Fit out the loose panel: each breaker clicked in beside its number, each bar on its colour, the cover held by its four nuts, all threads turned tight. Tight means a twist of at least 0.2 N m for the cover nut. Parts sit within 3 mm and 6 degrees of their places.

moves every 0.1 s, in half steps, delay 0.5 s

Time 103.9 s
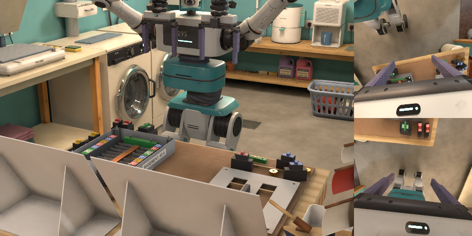C521 R484617754500600500415500553128e422561795 L540614707500600500585500447128e610550735

hold
L502500500
L506500497500498500500
L513498490498494502500
L522498485498492502500e519508510
L532500482498488502500e526510515
L540500479497486504500e532514516
L547502476497484504500e540520517
L553506475499482504500e543528519
L558510477499480506500e545534521
L560516479499480508500e549540520
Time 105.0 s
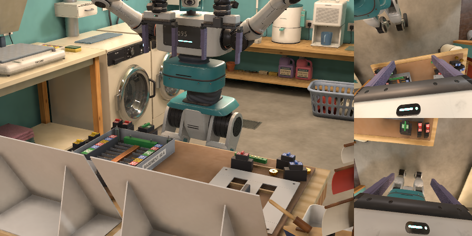C521 R484617754500600500415500553128e422561795 L543614706499600499587501450128e613551736

L560524480501480508500e546546516
L557532485503480508500e544554513
L549538486505482507500e539560507
L539544489507486507500
L530552494507490507500e530568496
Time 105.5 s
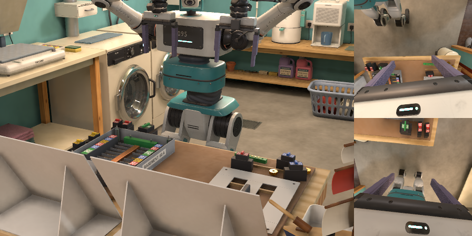C521 R484617754500600500415500553128e421561795 L556615699494600497594505465128e624558741

L518556496507492507500e523572489
L504558498509496507500e514570482
L492560501509500505500e503570471
L480558500508504503500e496568464
L470554502506508501500e489560461
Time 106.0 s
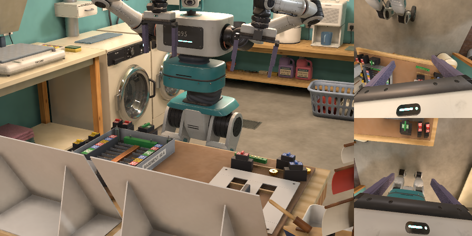C521 R484617754500600500415500553128e421561795 L571624695485599499597515482128e636574743

L464548502504512500500e483550458
L458540501501514496500
L456536501499514494500
Re500500500 L456530501499516494500e466526456
L460524499497516492500e466514456
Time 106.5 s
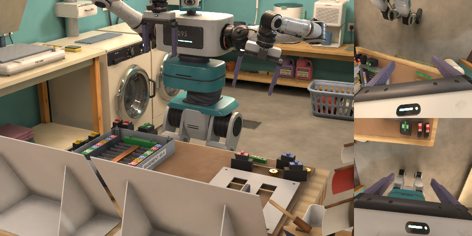C521 R484617754500600500415500553128e421561795 L570640694478597506596522486128e639594738

L459516495493516491500e464506456
L465514496493516489500e465500462
L471510497493514489500e470496467
Re500500502 L475506497493512491500e471492473
L479504495491510491500e477492477
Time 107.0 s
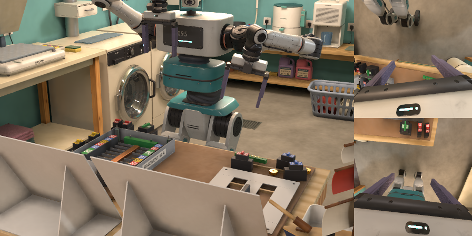C521 R484617754500600500415500553128e422561795 L559651695483598511595519474128e632606726

L485502494491508493500e479492480
L489500495493506495500e484494484
L492498497496506497500e487492490
Re498496502 L496500497498504496500e491492493
L498500498
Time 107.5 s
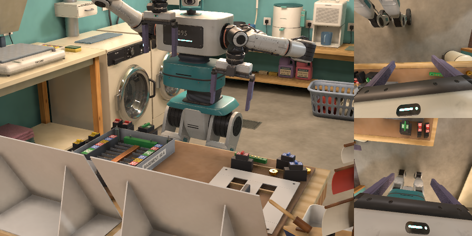C521 R484617754500600500415500553128e421561795 L550655694494600506591508460128e622605716

hold
hold
hold
B503500500
B512500502
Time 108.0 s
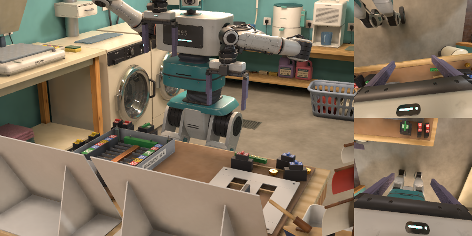C521 R484617754500600500415500553128e421560795 L547655693500600500589500454128e618603712

B525500504
B538500505
B549500507
B556501508
B560501509
B562500509
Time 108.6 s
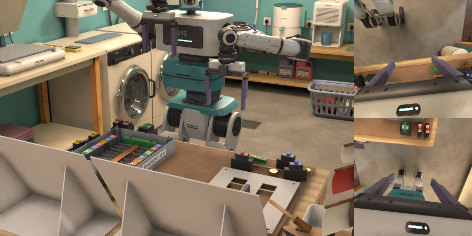C521 R483616753500600500415500552128e421560793 L547654691500600500589500454128e617603710

B560500509
B555500508
B548501507
B539501505
B527500504
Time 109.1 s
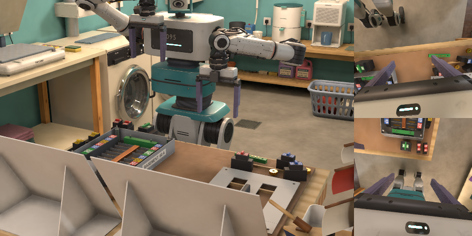C521 R471617728500600500413500550128e407560767 L536655668500600500590500457128e606603690

B514500502
hold
hold
hold
hold
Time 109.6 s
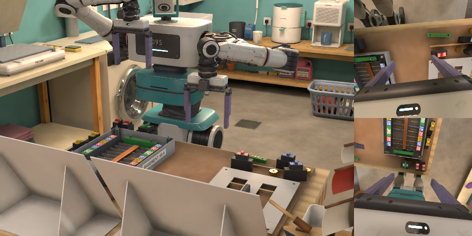C521 R458617701500600500412500548128e394560739 L525655643500600500591500459128e595603667

hold
hold
hold
R520518495500502500460 L518508493
R541538487500504500460 L537518484
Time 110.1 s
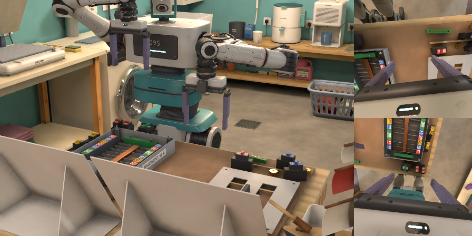C521 R457617699500600500412500547128e393560735 L524654641500600500591500460128e594603664

R559566484500506500460 L566532470
R563588482500506500460 L590544460500500500460
R543598489500504500460e530526460 L599552456500500500460
R518600495500502500470e508530473 L596550458498500500460
R502602500e497538478 L574536467
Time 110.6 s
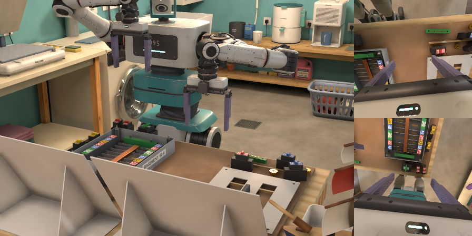C521 R460619697500600500412500548128e393560734 L527656640500600500591500460128e595603665

R498602500e497540478 L549524479498500498460
R498600500 L523512489500500498462
R500594500
R500572500
R500546500
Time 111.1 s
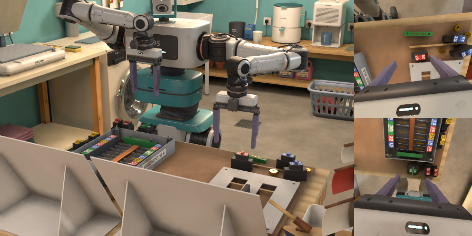C521 R471644694499600501414499552088e402567723 L551668629499600500591501460107e606604678

R500522500
hold
hold
hold
hold
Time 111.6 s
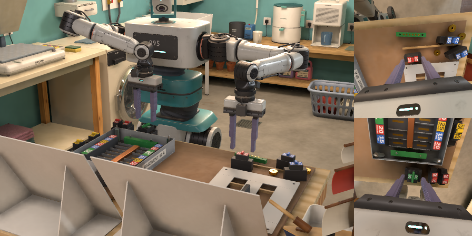C521 R470668694500600501414499552058e402578717 L555670627500600500591500459058e608604680

R500520500
R500540500
R502540500
R500528500498500498460
R500514500498498498460
R500504500500500500460
R500500500500500500460
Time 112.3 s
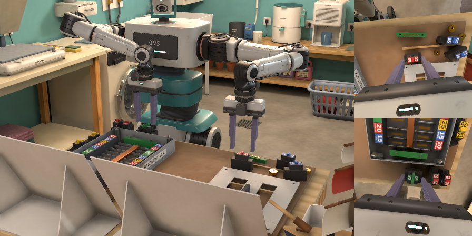C521 R470672695500600500414500551058e403580716 L555670627500600500591500459058e608604680

R500500500500500500490
R500500500500500500490
R500498500500500500490
R500484500
R500462500
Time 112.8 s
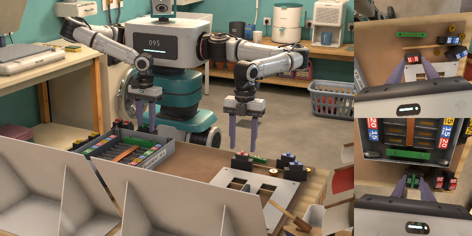C521 R471678695500600500414500551042e403584714 L555670627500600500591500459058e608604680

R498434498e495462516
R494414492
R480420469
R462442442
R447472417502498500500
R438492402500496500500
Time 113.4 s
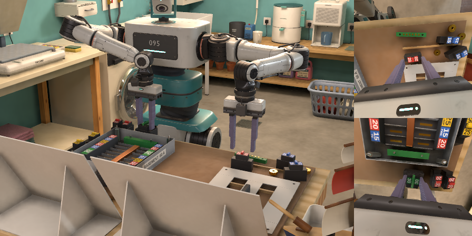C521 R471675695500600500414501551041e402582715 L555670627500600500591500460058e608604680

R436500398e500520492
R434500398498498502500e507516490
R434500398
R435500396498496502500
R434500398
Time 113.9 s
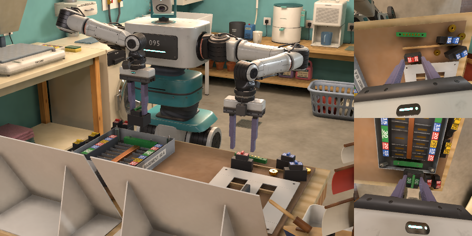C521 R463657683501600500414500550041e398577720 L555670627500600500591500460058e608604680

R438500404496498500500
R453498423
R469498448
R486500475498498502500
R496500492
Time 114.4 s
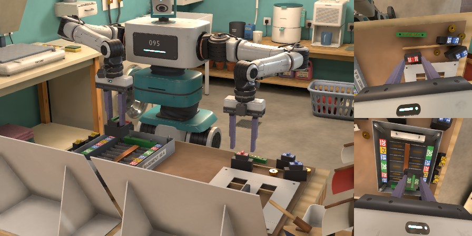C521 R445658655501600501412500548041e401584715 L555670627500600500591500460058e608604680

hold
hold
R502512500
R502528498
R500542498
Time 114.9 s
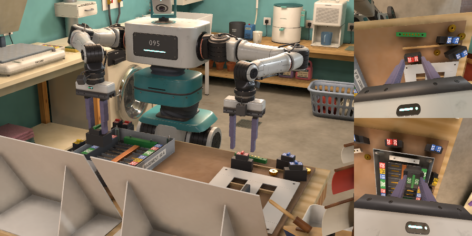C521 R433658638501600500412501547041e411590709 L555670627500600500591500460058e608604680

R500546500
R500544502
R498538500
R498530500
R500524500
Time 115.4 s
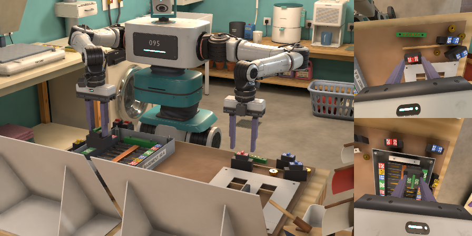C521 R433661637501600500412500547041e411591709 L555670627500600500591500460058e608604680

R502522500
R502524502
R500526500
R500532500
R500542500
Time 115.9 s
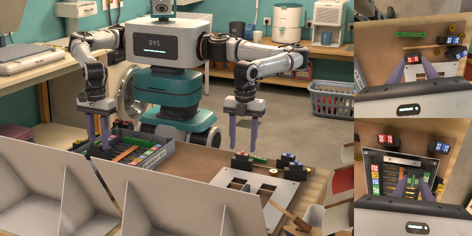C521 R433672637501600500412500547041e410597709 L555670627500600500591500459058e608604680

R500552500
R500554498
R500550498
R500524498
R500496498502500500500
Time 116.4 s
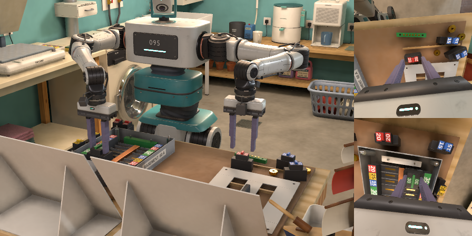C521 R433676637500600499412501547041e410599708 L555670627500600500591500459058e608604680

R500490498
hold
R500488498
hold
L500504500
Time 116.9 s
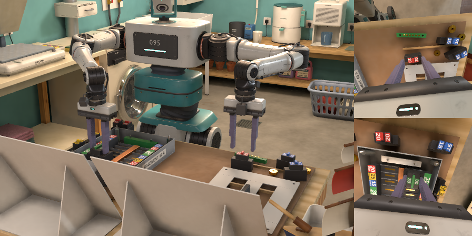C521 R433676637500600499412500547041e410599708 L555670627500600500591500460058e608604680

L500522500
L500540500
L500540500
R500490498500500500512 L500530500498500502460
L500516502498500502460
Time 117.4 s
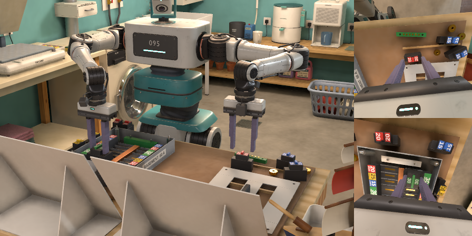C521 R433676637500600500412500547041e410599709 L555670627500600500591500460058e608604680

L502504502500500500460
hold
L500500500500500500460
R502502502502500500500 L500500500500500500490
R500500502 L498498500500500500490
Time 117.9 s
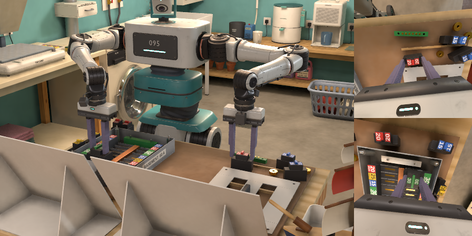C521 R433676637500600499412500547041e409599709 L555678627500600500591500459058e608605680

R500484502 L484488505500500500490
R500466502 L465470510
R501458512500506500500e490468507 L437444518500502500500
R502460526500516500500 L413424525
R503476556500532500500 L404424530500502500500
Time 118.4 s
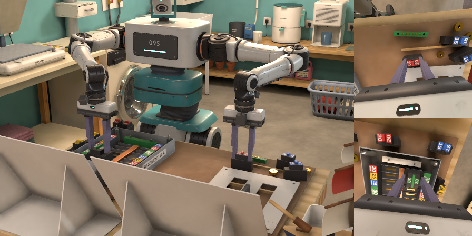C521 R433674637500600500412500547053e410598708 L555678627500600500591500460041e608605680

R509492586500548500500 L402436532e448492443
R511500608500560498500 L402460532500504500500e440490442
R513500617502568498505 L400482532
R513500621502570498500 L398494532
R513500621502570498500e455460555 L396498532502502502500
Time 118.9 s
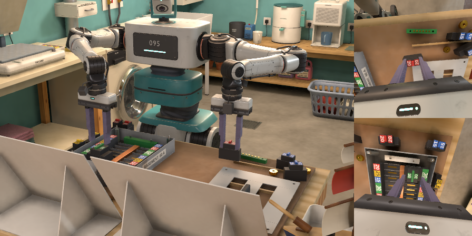C521 R434666640500600500415500552053e407592710 L542667631500600500591500459041e603605674

R514504623502570498500 L396500532502504502500
R514510623502570500500 L398500530
R513516621502568500500 L398498530498502502500
R513520615502566498500 L398498530498504502500e404492472
R510520592504552498500 L400500530e403490480
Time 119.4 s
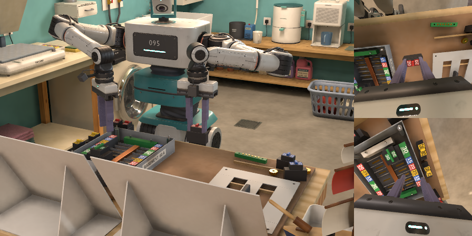C521 R437665668500600499456501590053e389582725 L515658640500600499590499457041e586604658

R506514562502536498500 L406500530500502500500
R504506532502518500500 L429500522
R501502510502506500500 L455498515500502502500
R502500500 L478498505
hold
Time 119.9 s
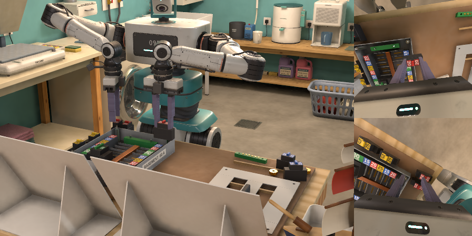C521 R440668701500600499519501598058e380574738 L486658648500600500589500454041e560604648

L500500500
hold
hold
hold
L498516500
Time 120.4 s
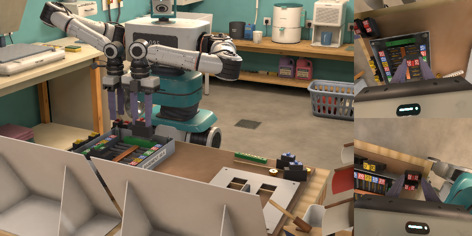C521 R441670710500600500535500593058e379573740 L469657654500600500588500453041e543603646

L498532500
L498542500
L500544500
L502544500
L502540500
L500532498
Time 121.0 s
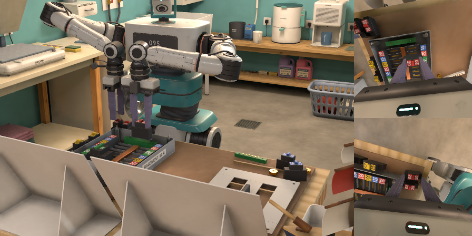C521 R441670710500600500535500594058e379573740 L469660654500600500588500453041e543604646

L502526500
L500524500
L500526500
L500528500
L500536500
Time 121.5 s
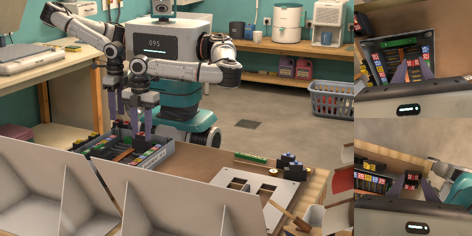C521 R441670710500600500535500594058e379573740 L469672654500600500588500453041e543610646

L500538500
hold
L500518500
L500498500
L500494500
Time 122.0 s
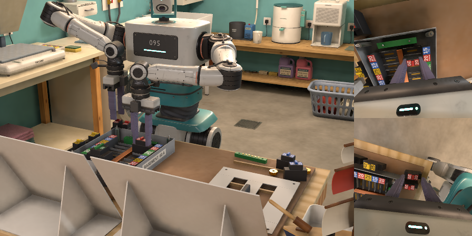C521 R441670710500600500535500594058e379573740 L469676654500600500588500453041e544612647

hold
hold
hold
R498522500500498500500e503504490
R498542502
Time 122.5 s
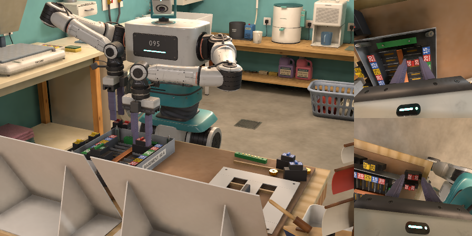C521 R441670710500600500535500594058e379573740 L469676654500600500588500453041e544612647

R500542502
R500530502500500500460 L500494500500500500512
R500516500500500500460
R500506500500500500460
hold
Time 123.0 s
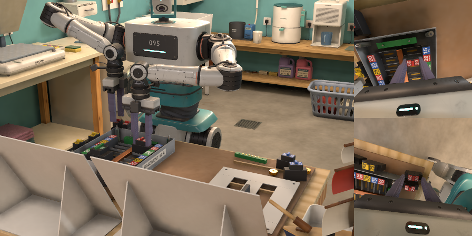C521 R441673710500600500534500594058e379573740 L469676654500600500588500453041e544612647

R500500500500500500460
R500500500500500500490
R500500500500500500490 L500500502
R500500500500500500490 L500486502
R500496500 L502468500500498500500
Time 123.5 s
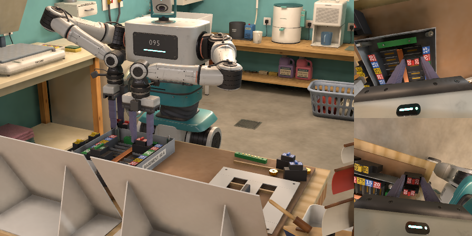C521 R441679710500600500534500594044e380577736 L469675653499600499588500453053e544612647

R500484500 L508458498500492500500
R500466500 L519456491500482500500
R500438500 L551472481502460500500
R502418498500496500500 L580490471500436500500
R505422484500482500500e507464522 L602500464500420498500
R508440467500466500500 L608500461502414500500
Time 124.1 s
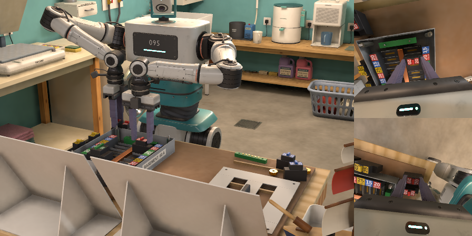C521 R441678710500600500534500594041e380577737 L469672654500600500588500453053e544610646

R513466449500448500500 L610500459502412500500
R518488435500432502500 L612502459500410498505
R520500427500424502500 L610502459500410498500
R520500427498422500500 L610500459500412500500
R518500427498422498500e527522458 L610500461500412500500
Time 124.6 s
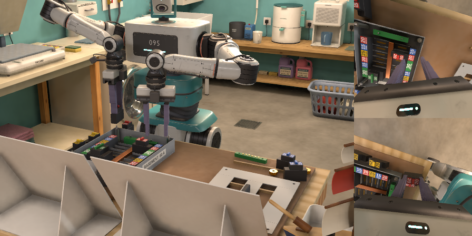C521 R441662708500600500529500596041e379569743 L486665647500600499600500498053e560608648

R518500427498422500500 L610500461500412498500
R520500429498424500500 L610500459500410498500
R518500433498428500500 L610500459500410500500
R513500449498444500500 L610500459500412500500
R510498467500464500500 L610500459500412498500
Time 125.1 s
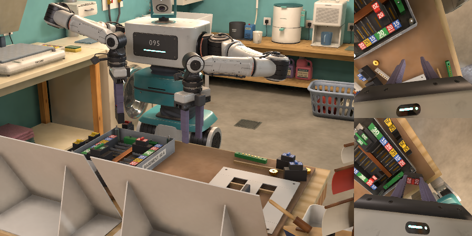C521 R446658691500600500467500594041e385574732 L516665636499600500567501574053e587607660

R503498484500482500500 L610498459500412498500
L610500459500412498500
R500500500498500500500 L610504461500412498500
L608510461498412500500
L608516459498412500500
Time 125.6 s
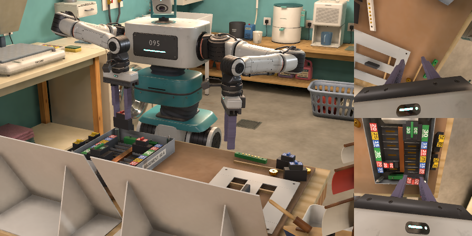C521 R451658673500600500416500554041e394580721 L547666625499600500487500599058e603605674

L602520462500418498500
L578516471500438498500
L549512481498460498500
L523506491498480498500
hold
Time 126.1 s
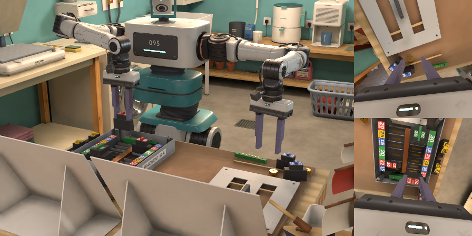C521 R451658671500600500412500547041e395581720 L577666614499600500417499555058e609604682

hold
hold
R500514500
R502532500
R502544500
